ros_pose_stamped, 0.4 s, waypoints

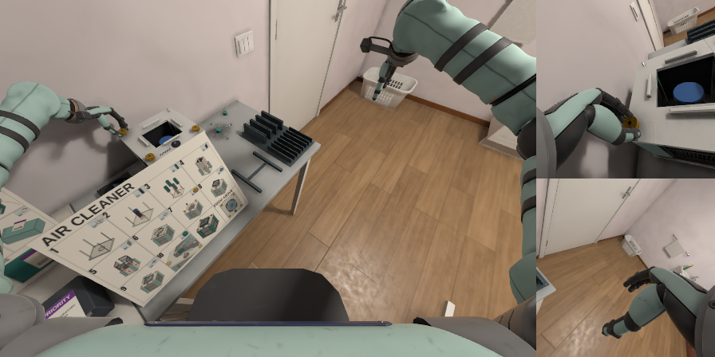R 619 -322 326, -3 0 -100, 84 -54 -3, 69, tips 12 -2 104, 18 80 105, 3 80 105. L 596 500 193, 0 -19 -98, -100 4 -1, 18, tips 13 -23 105, 17 -54 106, 3 -52 105. Base. Head 0 52. Camera 101 1 620, 57 0 -82, 0 -100 0
right_pose: {position: {x: 0.6195, y: -0.3216, z: 0.3257}, orientation: {x: -0.878, y: -0.479, z: 0.014, w: 0.009}}
right_gripper: {position: 0.0685}
right_thumb: {thumb_x: 0.0121, thumb_y: -0.0015, thumb_z: 0.1040}
right_index: {index_x: 0.0179, index_y: 0.0797, index_z: 0.1053}
right_middle: {middle_x: 0.0033, middle_y: 0.0796, middle_z: 0.1053}
left_pose: {position: {x: 0.5961, y: 0.5002, z: 0.1930}, orientation: {x: 0.690, y: -0.717, z: 0.069, w: 0.067}}
left_gripper: {position: 0.0179}
left_thumb: {thumb_x: 0.0135, thumb_y: -0.0226, thumb_z: 0.1048}
left_index: {index_x: 0.0175, index_y: -0.0539, index_z: 0.1058}
left_middle: {middle_x: 0.0033, middle_y: -0.0523, middle_z: 0.1053}
base: {forward: 0.0000, left: 0.0000, turn_left: 0.000}
head: {pan: -0.001, tilt: 0.899}

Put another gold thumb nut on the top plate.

right_pose: {position: {x: 0.6198, y: -0.3214, z: 0.3256}, orientation: {x: -0.878, y: -0.479, z: 0.014, w: 0.010}}
right_gripper: {position: 0.0686}
right_thumb: {thumb_x: 0.0122, thumb_y: -0.0020, thumb_z: 0.1042}
right_index: {index_x: 0.0180, index_y: 0.0804, index_z: 0.1053}
right_middle: {middle_x: 0.0033, middle_y: 0.0802, middle_z: 0.1053}
left_pose: {position: {x: 0.5966, y: 0.4991, z: 0.1921}, orientation: {x: 0.647, y: -0.757, z: 0.065, w: 0.072}}
left_gripper: {position: 0.0031}
left_thumb: {thumb_x: 0.0145, thumb_y: -0.0388, thumb_z: 0.0999}
left_index: {index_x: 0.0170, index_y: -0.0447, index_z: 0.1030}
left_middle: {middle_x: 0.0040, middle_y: -0.0491, middle_z: 0.1046}
base: {forward: 0.0002, left: 0.0000, turn_left: 0.000}
head: {pan: -0.001, tilt: 0.897}
